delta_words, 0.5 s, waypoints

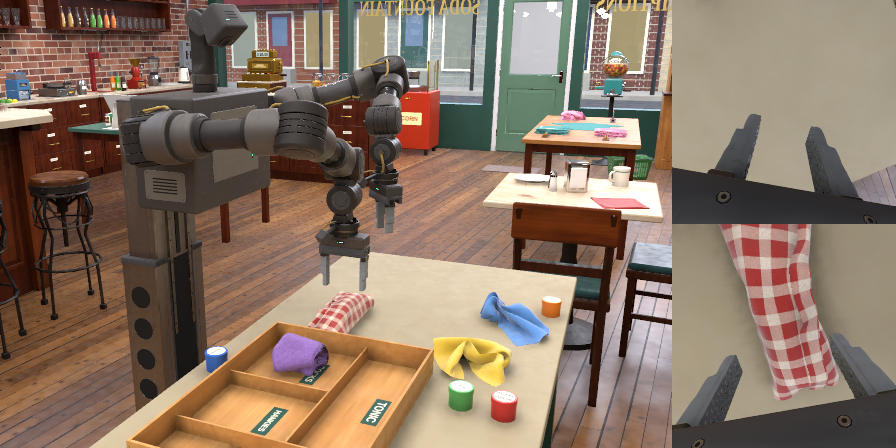R 18 553 1490, -1 100 0, -92 -1 39, 83. L 131 486 1746, 0 100 0, -37 0 93, 43. Base. Camera 657, 0 26 96, 100 0 0

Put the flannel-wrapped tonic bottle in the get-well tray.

R right 3 down 34 away 2 tipaway 0 close 16 L right 0 B500500500
